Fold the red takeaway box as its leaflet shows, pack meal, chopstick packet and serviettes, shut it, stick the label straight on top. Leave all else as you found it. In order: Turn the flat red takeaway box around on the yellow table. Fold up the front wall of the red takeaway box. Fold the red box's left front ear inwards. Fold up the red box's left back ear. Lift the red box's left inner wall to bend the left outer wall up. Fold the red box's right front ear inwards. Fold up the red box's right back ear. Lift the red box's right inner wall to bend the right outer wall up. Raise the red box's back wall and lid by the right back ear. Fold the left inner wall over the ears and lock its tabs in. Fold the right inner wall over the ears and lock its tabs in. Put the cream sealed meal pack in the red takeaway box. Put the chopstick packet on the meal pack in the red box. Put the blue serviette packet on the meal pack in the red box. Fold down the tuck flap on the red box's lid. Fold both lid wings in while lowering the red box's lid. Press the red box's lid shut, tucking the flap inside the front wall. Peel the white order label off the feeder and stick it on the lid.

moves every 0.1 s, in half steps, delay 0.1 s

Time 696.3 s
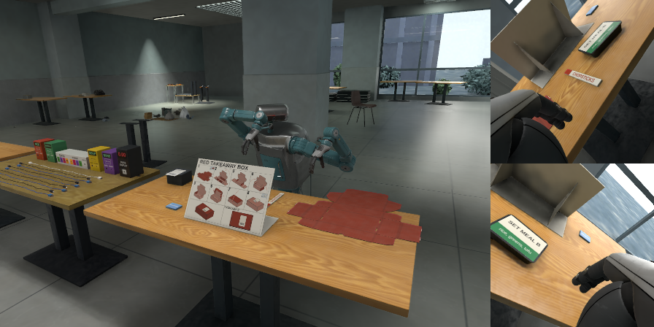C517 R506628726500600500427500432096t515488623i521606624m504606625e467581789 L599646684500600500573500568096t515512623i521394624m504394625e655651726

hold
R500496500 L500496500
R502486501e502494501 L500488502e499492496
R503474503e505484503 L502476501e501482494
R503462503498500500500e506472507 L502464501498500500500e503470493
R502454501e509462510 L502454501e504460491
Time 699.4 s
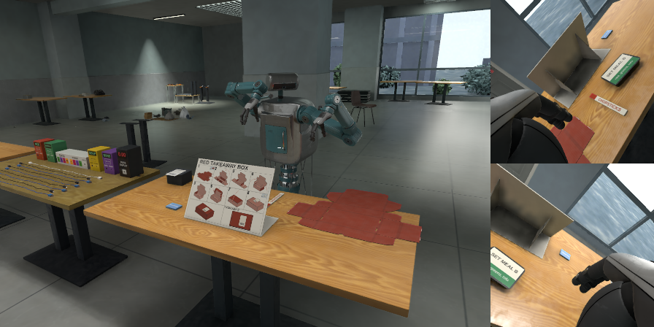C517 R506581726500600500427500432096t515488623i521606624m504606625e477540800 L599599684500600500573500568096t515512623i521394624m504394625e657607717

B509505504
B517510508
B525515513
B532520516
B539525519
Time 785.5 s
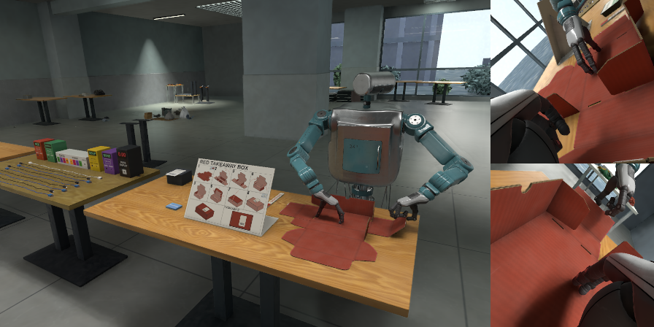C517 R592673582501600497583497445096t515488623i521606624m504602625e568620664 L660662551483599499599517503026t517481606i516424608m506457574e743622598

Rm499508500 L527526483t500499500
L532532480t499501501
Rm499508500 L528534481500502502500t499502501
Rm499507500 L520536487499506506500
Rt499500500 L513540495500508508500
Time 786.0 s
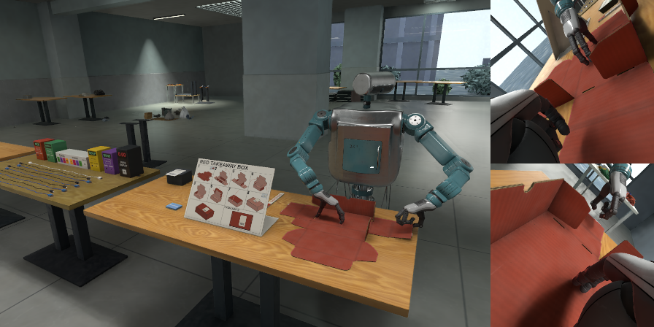C517 R592673582501600498583498445096t516488623i521606624m504606625e568620664 L666669547482598500598518502025t517481606i516424608m506457574e744623599

L506536499500508508500
Rt499499499m500505501 L501526498501506506500
L501516498501504504500
hold
Rt500499499
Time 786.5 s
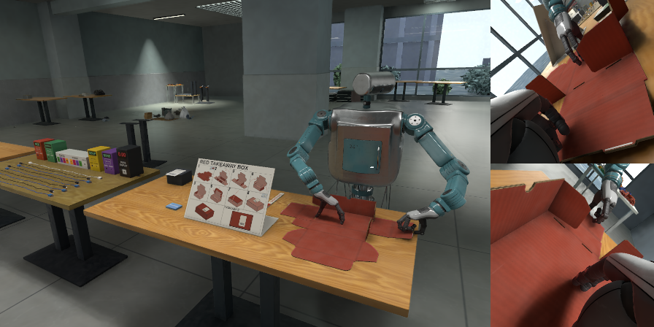C517 R592673582501600498583498445096t515487622i521606624m504610625e568620664 L667676547476597501597524497026t517481607i516424608m506457574e741626600

Rt500497498m500501501
Rm500500501
Rt500501502m500499501
Rm500498501
hold
Rt500502501m500497501 L501502498
Rm500496501
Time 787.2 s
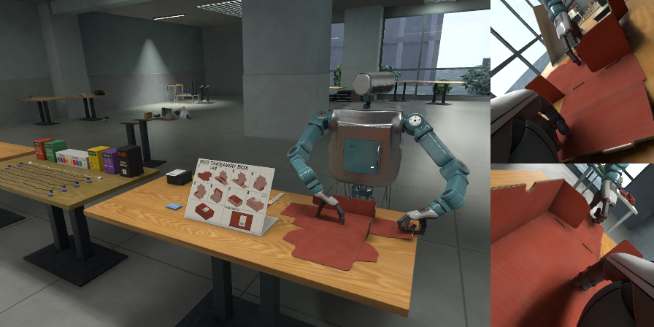C517 R592673582501600498583497445096t515486622i521606624m504610625e568620664 L667676547476597501597524497026t517481607i516424608m506457574e741626600

Rt501503501
Rm500495501
Rt501504501m500495501 Lt500497500i500503500
Rm500494501 L498502500t500495500i500505500
Rm500494502 L497502503500502502500i501505500
Rm500493502 L497498507501502504500i501505500
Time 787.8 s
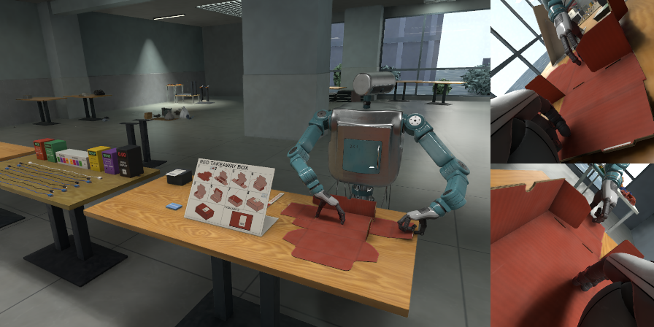C517 R593673582501600498583498445096t515487622i521606624m504609624e568620664 L668676547476597501597524497021t517478607i517428608m506457574e741626600

Rt500504501 L498494509500504508500i501505500
Rm501492503 L498486509501506512500t500499500i500505500
L496480507502508516500t500502500i500505500
Rm501491503 L494474508503508520500i500505500
L490472509503510520500i501505500
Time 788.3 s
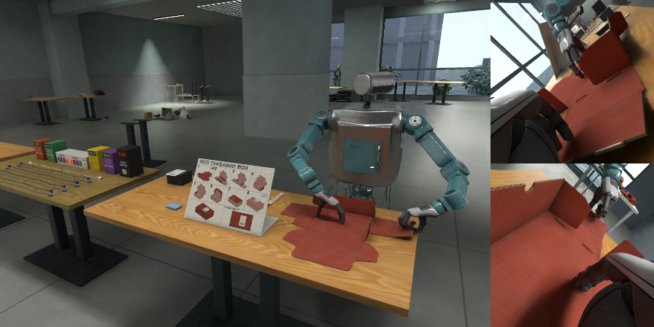C517 R593673582501600498583498445096t515489623i521606624m504609625e568620664 L666672549466594503594534492017t516477607i518435608m506457574e742627602

Rm501491502 L488472509502510518500i500505500
Rm501491502 L486474510501510514500i500505500
L486478510502506510500i500505500
Rm501490502 L485478508501506506500i500505500
Rt501503500 L487480507501506506500i501505500
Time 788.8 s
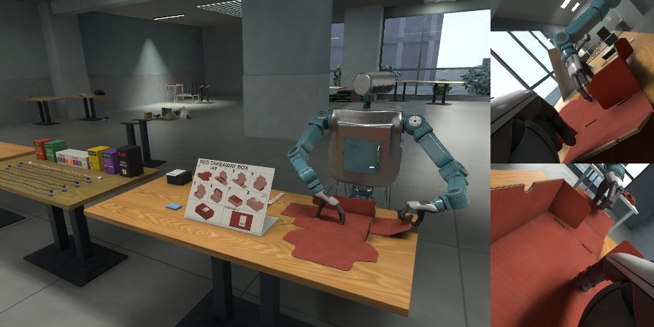C517 R593673582501600498583498445096t515489623i521606624m504608625e568620664 L663665552454588508587547486014t516479607i518443608m506457574e741628602

L487480507i501505500
Rt501503500m501490502 L487484507501504504500t500497499i500502499
Rm501489502 L489486505t501492498i501505496m500500498
L489486505501502496500t501486495i502510492m500500497
L487482505499500488500t502484494i503512491m500500497
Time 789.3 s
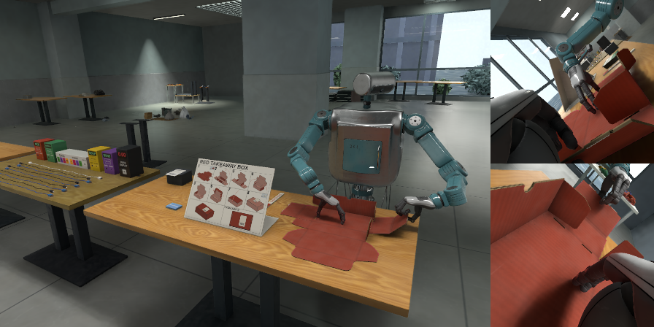C517 R593673582501600498583498445096t516491623i521606624m504608625e568620664 L660660554452587510585549483006t517474606i520449606m506457573e740628601

L480474509494500477500i502508494m500500497e508472482
Rm501489502 L472466513493500469500t502485494i502513493m500500497
L465464517494500465500i503514492m500500497
L463466517493498463500i503515490m500500497
L459470518493498463500t503487491m500500497
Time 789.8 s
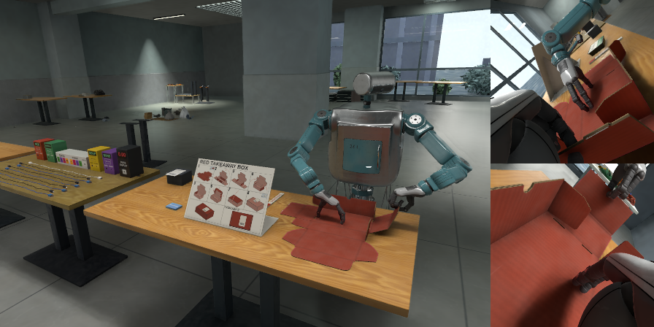C517 R593673582501600498583498445096t516491623i521606624m504606625e568620664 L655653558475597506595526480000t516466607i520452606m506456568e740621596

L458474520493500463500
Rt500502501m501491503 L456478521493500461500m500500497
L454480523493500461500
L454484523491500463500
Rt499501500 L454490523493500463500m500499498
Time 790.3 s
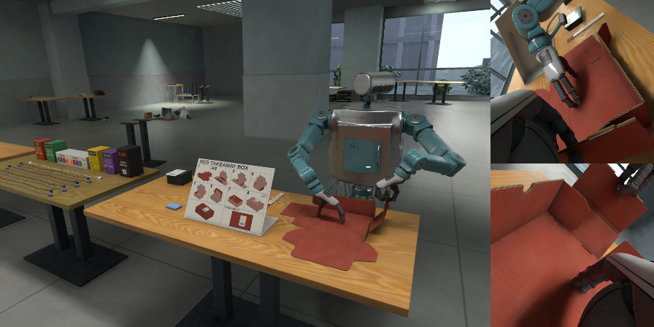C517 R593673582501600497583497445096t516491623i521606624m504605626e568620664 L645646563509600498597491479000t516466607i520452606m506456564e727613588

L452496524493498463500
L451500526494498465500
Rm501492501 L453504526493500471500
Rm501493501 L456506523495500479500
L467506516497500486500
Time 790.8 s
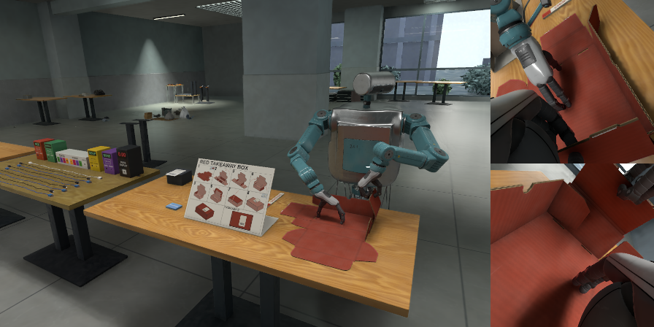C517 R593673582501600497583497445096t516492623i521606624m504605626e568620664 L634645570538592492590461481000t516466607i520452606m506455563e705606585

L478504511498500492500
L489504505
Rt500501500m501494502
L498504499500498500500
hold
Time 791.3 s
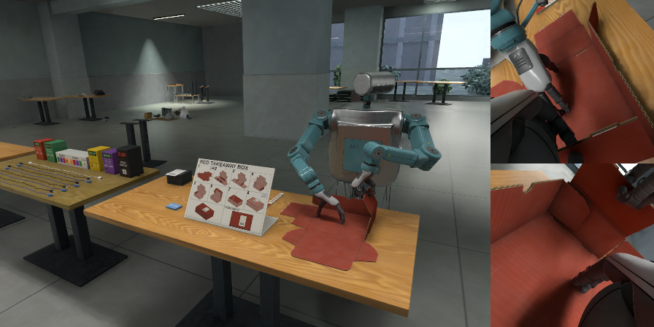C517 R593673582501600498583498445096t516492623i521606624m504605625e568620664 L630645572543590491588456481000t516466607i520452606m506455563e697605586

hold
hold
Rm501494501
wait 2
Rm501495502 Lt502491493i502509493
Lt502500505i499494506m500500513
Lt501524516i497456514m498483540
Lt500555510i498429506m497442550
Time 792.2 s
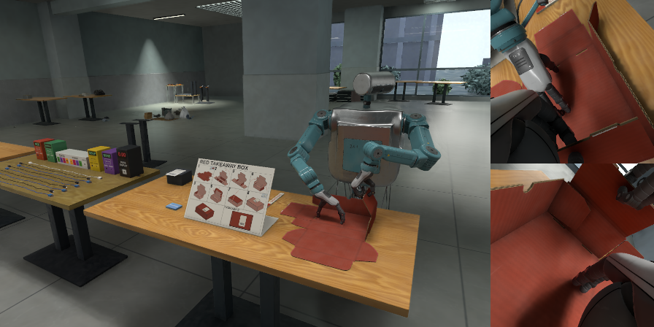C517 R593673582501600498583498445096t516492623i521606624m504606625e568620664 L630645572543590491588456482000t516466608i520452607m506456566e697605586

L501504498t498561495i502432493m498416530
Lt499543486i504461487
Lt499522484i503484491
Lt499510489i502494496m500489495
Lt500504496m500496498
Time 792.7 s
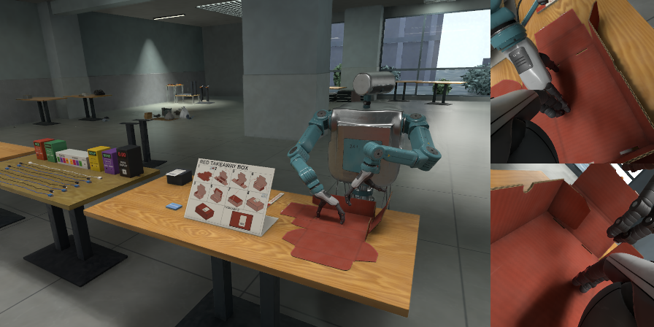C517 R593673582501600498583498445096t516492623i521606624m504606625e568620664 L630645572543590491588456482096t515533609i520373608m504374610e697605586

Rm501495501 Lt500501500
hold
L500498498502500501500t500495505i500504504m500505504
Rm501496502 L503492497502498508500t500489509i500510509m500510509
L507484494504498516500t500488509i500512510m500512510
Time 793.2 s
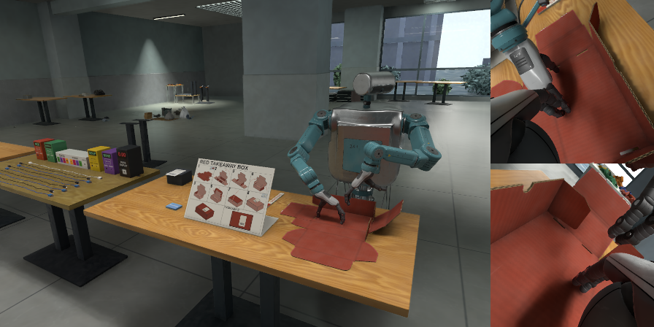C517 R593673582501600498583498445096t516492623i521606624m504606625e568620664 L630645572542590492589457482096t515534608i521372609m504372611e697605586

R500516508505506503500 L511474493506496523500t500491507i500513510m500512509
R504510509505516503500 L506468492507496531500t500493504i500514509m500513508
R507500513505526503500m500496501e481506523 L493466489507496537500i500508504m500506503
R508490515505532503500t501498501e474504529 L479476491507498537500t500496502i500507503m500506503
R502476518504536501500t500496501 L466492494506500534500t500495503
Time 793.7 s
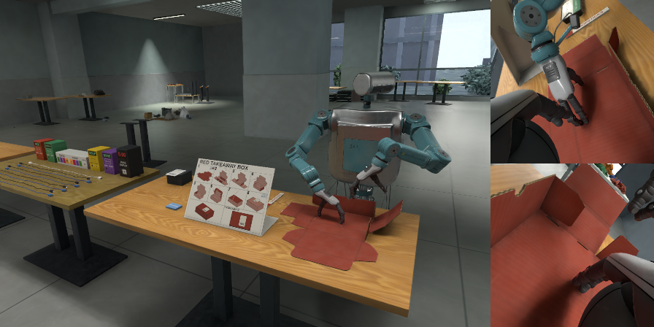C517 R594672583500600499575499434096t515492623i521606624m505604626e566621667 L630638570517599497597483483096t515521618i521391623m504389623e708607585

R494460526502538500500t500496500m499502500 L460516497504500526500t500493504
R476446539500536498500m499503499 L460548503501500514500t500498500i500501500m500503500
R463438550500534498500m500503499 L465574508501500506500t500502499i500496498m500501500
R458438557500534498500m500502499 L470590511t500498501i500497499
R463442560498534499500 L478592509t500490503i500501500m500502501
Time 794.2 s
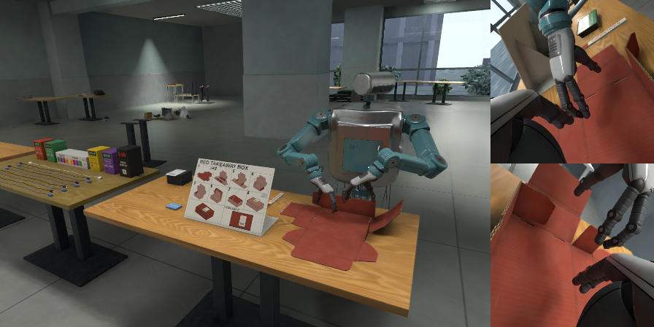C517 R588660593501600499549499413096t515488623i521606624m504606626e556621679 L619648571501600501599499483096t515517620i521399626m504393624e707615589

R472452564496536499500 L485586508t501481504i500507501m500506501e492526518
R478460565495538497500 L491576504t500502500i500494498m500499500
R483466566493536497500 L496566501t500507499
R491476568493534497500 L500556502
R505496571495530497500 L500542502
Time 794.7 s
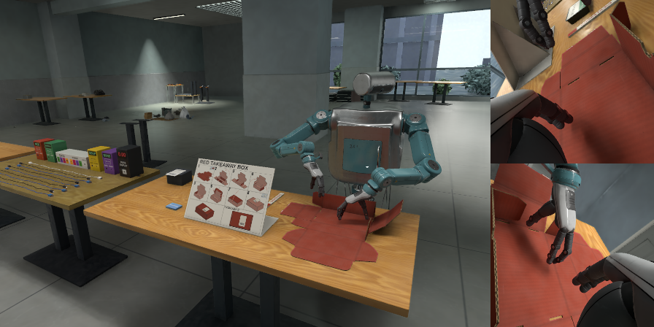C517 R582648610501600493518493402096t515488623i521606624m504606625e547618698 L616669572501600501599499483096t515513623i521395624m504393625e704622593

R520516573498526499500 L500532500
R532534573500520498500 L500524500
R536540565500514500500 L502524500
R528534547502510500500 L504524499
R517522529502506500500 L504524499
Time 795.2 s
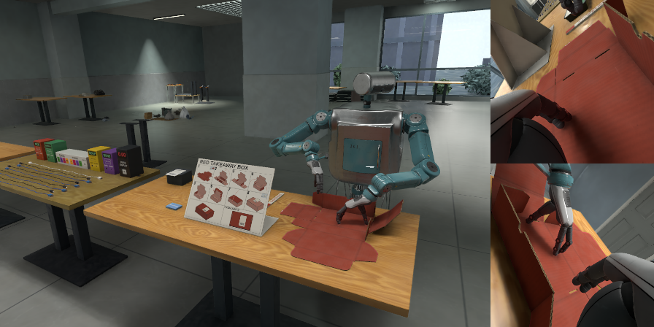C517 R589654628500600490499490400096t515488623i521606624m504606625e547620715 L616673572498600500599502483096t515514622i521393624m505394623e704624595

Lm499497502
R500504502
L504524501m498496502
hold
Lt500499500
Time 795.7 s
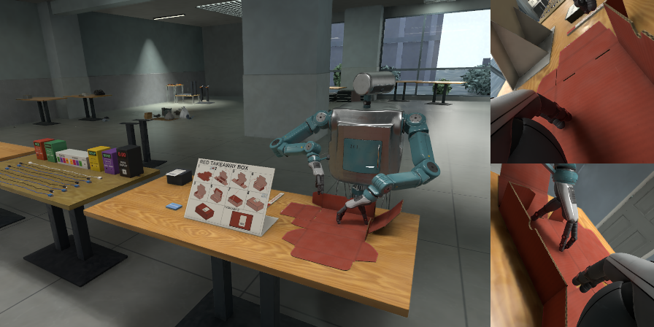C517 R590655631500600491497491400096t515488623i521606624m504606625e548622718 L616673572497600500598503483096t515514622i521393624m505394624e704625596

Lm498495501
R497502495 Lm497495501
R495504495 Lm497495501
hold
hold
hold
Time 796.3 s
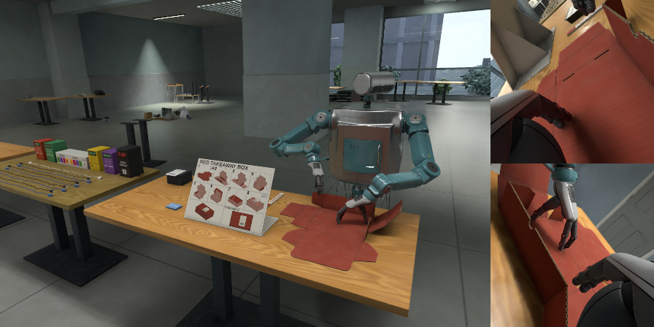C517 R590656630500600491497491400096t515488623i521606624m504606625e548621718 L616673572497600500598503483096t515513622i521393624m504392625e704625596

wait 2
Ri499500500m500493500
Ri498500500m500467494
Ri496500500m501445473 Lm498495500
Ri496500500m502450457 Lt500501500
Ri497500500m501473461
Ri498500500
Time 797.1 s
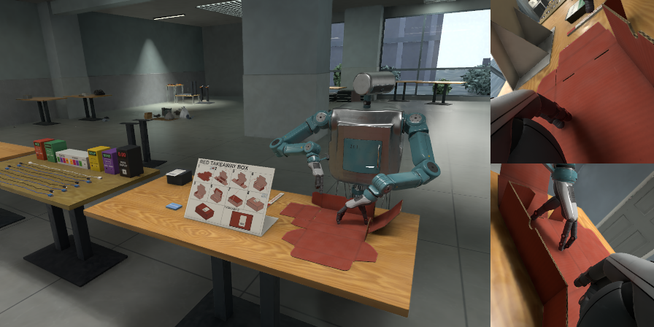C517 R590656630500600491497491400074t515488623i517606624m505547591e548621718 L616673572497600500598503483096t515513622i521393624m504392625e704625596

Rm501498492
Rm500499495
R499502496t500503501i500498501 Lt501501499
R496510493t500508502i500492502 Lm498495499
R493522487t500511501i500489501m500500499
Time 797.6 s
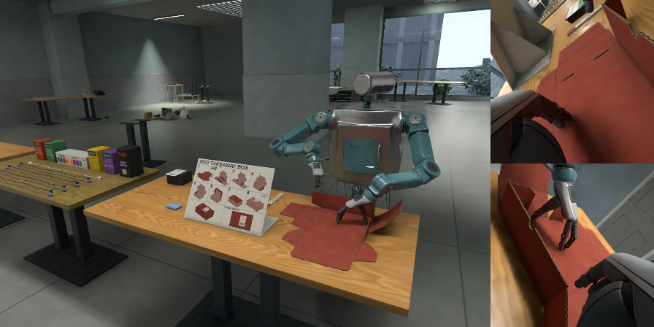C517 R590656630500600491497491400070t515489623i515604624m506543575e548622717 L616673572497600500598503483096t515513622i521393624m504392625e704625596

R490538484t500512500i500488500 Lm498496500
R485548479500498500500t500509498i500489494
R477546473500492500500t500509493i500488486 Lt500499500i500502500m499499500
R469536466500486500500t500512486i500488484 Lt500495502i500505502m500502501
R461524458500482500500t500511484i501491488 Lt500490503i500507502m500504501
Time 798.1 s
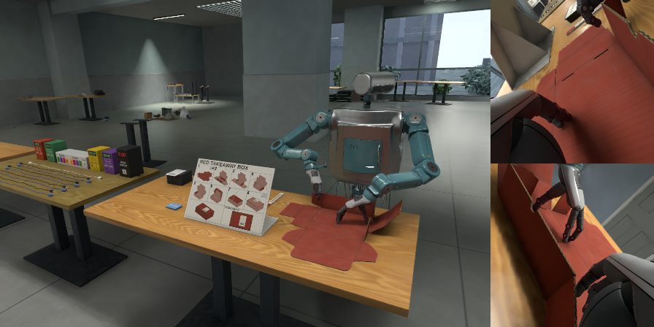C517 R586666625500600491501491400040t516507620i516582616m506543575e549624717 L616673572497600500598502483096t515514622i521396625m504392624e704625596

R457514451500478500500t500507490i500497495 Li500504501
R466506442500472500500t499501498i500501500
R476502436500468500500t499505501i500496501m500500498 Lt500494502i501500500
R494498433500464500500t500512499i501490498m500500497 Lt500496502i500499500m500502502
R509494434500462500500t501518497i502484495m500500497 Lt500497501i500498499
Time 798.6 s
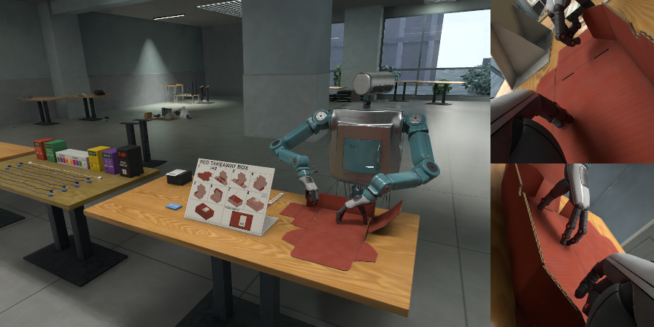C517 R578668611502600492525491404027t516517609i516574609m506544573e547621708 L616673572498600500599502483096t515512623i521397625m504392623e704625596

R524490439498462500500t501513498i502490497m501500497 Lt500498500i500498499m500501501
R536488446498464500500t500493498i499508502m500500502e511492434 L506524501500500492500t500499500i500498499
R548492460500464500500t500486498i498512503m500500502 Lt501500500i500496499
R553494473500462500500t500486498m500500503 Lt500501500
R556500485500462500500t500491498
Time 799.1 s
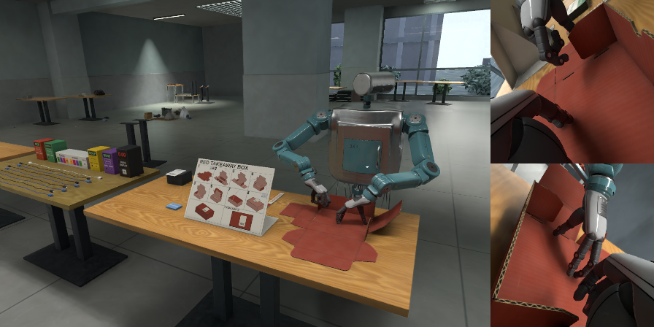C517 R587665598505600492556491418025t516519606i517573608m506543573e549619690 L615673572498600499599502483096t515511623i521397625m505392623e704625595

R558502492500462500500 Li500497499
R556506503502460500500t501497498
R553508508500460500500t501499498
R550510513500462500500 Lm499500502
R545508518500466498500t501500497
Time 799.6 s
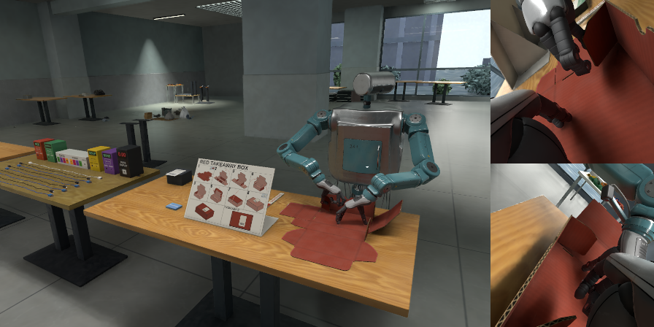C517 R602666598507600494582491443029t517515607i516575608m506543574e555620680 L615673572498600499599502483096t515512623i521394624m505392623e704625595

R538506520500472500500
R527506520502478500500t501500497
R521504518502486500500
R513502511500492500500
R498498499500502500500t500498498
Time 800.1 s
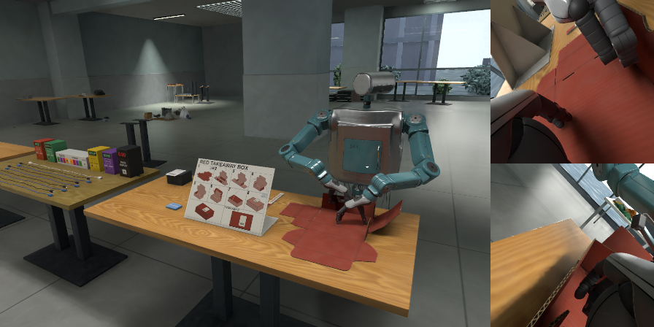C517 R610667603508600496592491461025t518519606i516575608m506543574e557621677 L616673572498600499599502483096t515512623i521394624m505392624e704625595

R482496486502512500500 Lt500501500
R465494473500524500500
R454494470500534500500
R446496474500538500500
R444500480500540498500t499498500
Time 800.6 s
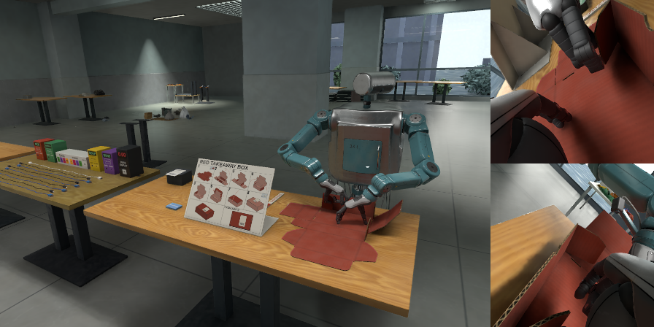C517 R603665599507600495583491445025t518519606i516575608m506543574e556620679 L616673572498600499599502483096t515512623i521394624m505392624e704625595

R444500489500540498500t499499501
R446500498500540500500
R450488504500536500500t499500500e475486535
R457474510500534500500
R476458518500532500500
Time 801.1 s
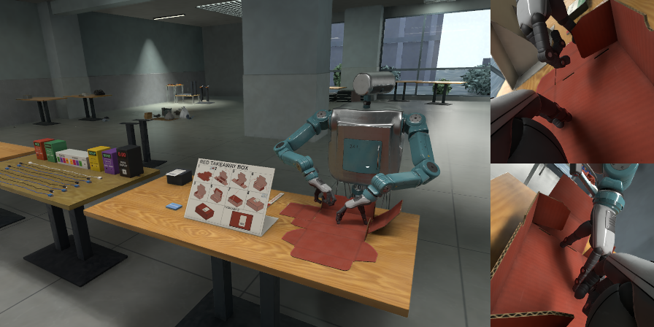C517 R589663598506600492559490420026t516518606i516575608m506543574e551619686 L616673572498600499599502483096t515512623i521394624m505392624e704625595

R496452528500530500500
R525464543502530500500
R548484556502532500500
R559500558502532500500
R555512551500530500500
